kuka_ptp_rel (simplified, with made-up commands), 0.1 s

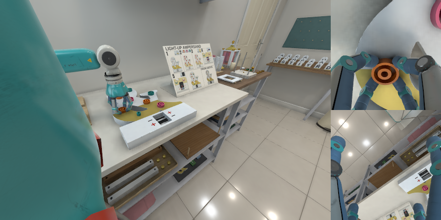R joints 99 16 -53 88 98 -109 5, 350 47 383, 0 0 -100, 0 100 0, 126, tips 0 -73 123, 72 0 123, 0 72 123, -72 0 123. L joints -23 56 10 118 -124 92 54, 234 511 43, 0 1 -100, 73 68 1, 30, tips 0 21 123, 22 0 122, 0 -23 122, -22 0 122. Torso joints 527. Base. Head 52 34. Camera 131 69 319, 51 65 -56, 78 -62 0

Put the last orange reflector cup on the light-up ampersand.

R: PTP_REL {A1 0.01, A2 0.01, A3 0.02, A4 0.05, A5 0.02, A6 -0.01, A7 0.05}
L: PTP_REL {A1 -0.18, A2 0.10, A3 0.25, A4 0.27, A5 0.17, A6 0.13, A7 0.08}
L: GRIP(29.8)
L: SET_thumb({thumb_x 0.0, thumb_y 9.9, thumb_z 3.1})
L: SET_index({index_x 12.0, index_y 0.0, index_z 4.2})
L: SET_middle({middle_x -1.0, middle_y -13.4, middle_z 5.4})
L: SET_ring({ring_x -10.4, ring_y 0.0, ring_z 3.9})
